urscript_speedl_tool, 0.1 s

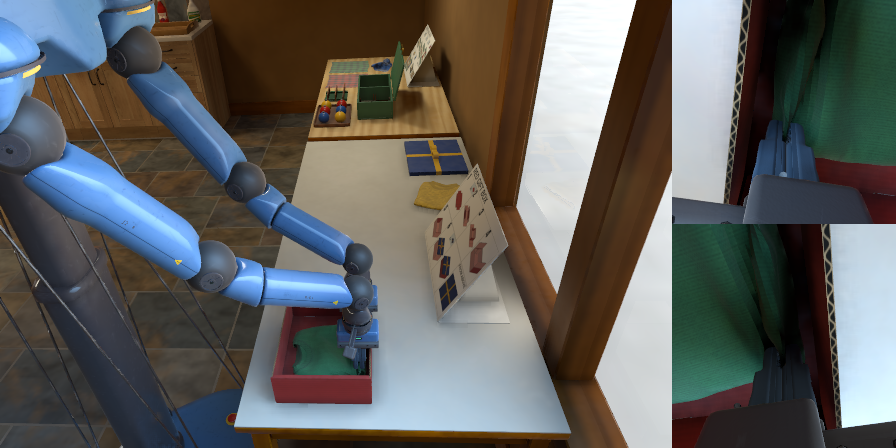R -2 929 768, -1 100 0, 100 1 -4, 5. L 4 930 884, -1 100 0, -100 -1 4, 5. Base. Camera 974, -3 56 83, 100 6 0

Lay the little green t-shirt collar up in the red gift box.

speedl(in_tool([0.002, 0.002, 0.003, 0.00, 0.00, 0.00]), a=5) # right
rq_move(215) # right
speedl(in_tool([-0.004, 0.001, 0.003, 0.02, -0.03, 0.00]), a=5) # left
rq_move(216) # left
set_base([0.000, 0.000, 0.00])
